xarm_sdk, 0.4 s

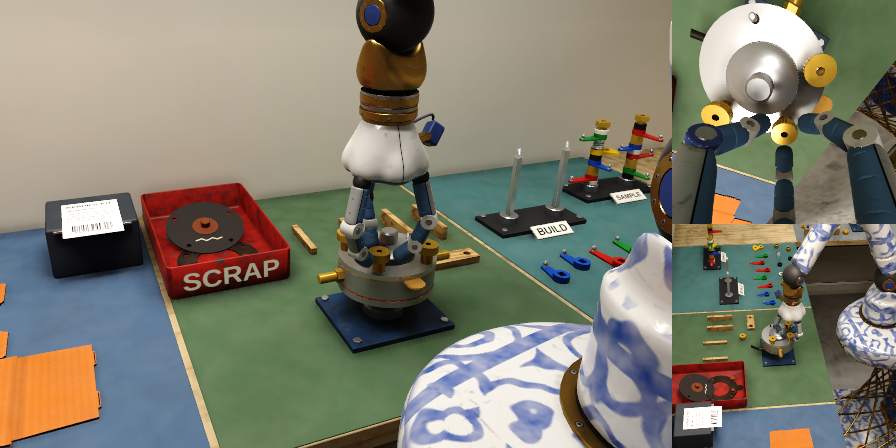R 404 -6 122, 0 0 -100, -97 26 0, 30, tips 0 -23 147, 20 12 146, -20 12 146. Base. Camera -65 379 429, 75 -52 -42, -56 -83 3
arm.set_servo_cartesian([403.8, -5.7, 122.4, -179.9, -0.1, -104.9])
arm.set_gripper_position(181)
arm.move_thumb(0.0, -22.9, 146.6)
arm.move_index(20.1, 11.8, 146.5)
arm.move_middle(-19.9, 11.7, 146.5)
base.move(0.0, 0.0, 0.0)

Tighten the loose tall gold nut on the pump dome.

arm.set_servo_cartesian([403.5, -6.6, 121.3, -180.2, -0.3, -75.1])
arm.set_gripper_position(180)
arm.move_thumb(0.0, -23.2, 146.7)
arm.move_index(19.6, 12.0, 146.4)
arm.move_middle(-19.4, 11.3, 146.1)
base.move(-0.1, -0.1, 0.0)
